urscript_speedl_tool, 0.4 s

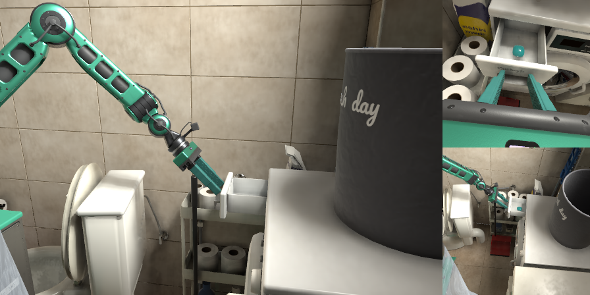R -6 431 982, 70 71 -11, -16 0 -99, 53. Camera 1238, 0 29 96, 100 -1 0

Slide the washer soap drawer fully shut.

speedl(in_tool([0.087, 0.002, 0.085, 0.00, 0.00, 0.00]), a=5)
rq_move(149)
